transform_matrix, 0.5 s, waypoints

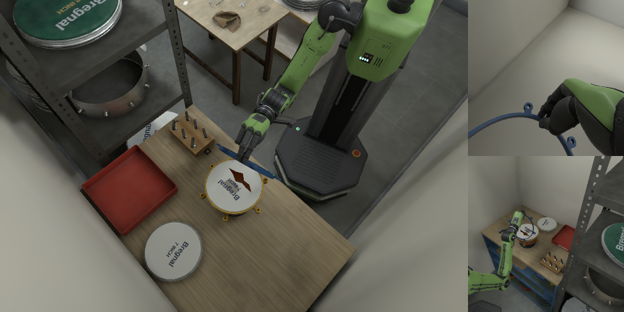R 650 -217 311, 90 -5 -44, 44 -2 90, 0, tips 15 39 124, 23 51 126, 6 52 125, -10 42 56. Base. Camera 1024 -56 1116, -41 -21 -89, -46 89 0
matrix: 0.054 0.437 0.898 0.650 0.999 -0.023 -0.049 -0.217 -0.001 0.899 -0.438 0.311; gripper: 0.000; thumb: 0.015 0.039 0.124; index: 0.023 0.051 0.126; middle: 0.006 0.052 0.125; ring: -0.010 0.042 0.056
base: 0.000 0.000 0.000

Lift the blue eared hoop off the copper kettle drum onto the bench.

matrix: 0.053 0.368 0.928 0.644 0.999 -0.020 -0.049 -0.216 0.000 0.930 -0.369 0.355; thumb: 0.020 0.077 0.102; index: 0.018 0.030 0.115; middle: 0.004 0.033 0.113; ring: -0.010 0.042 0.057
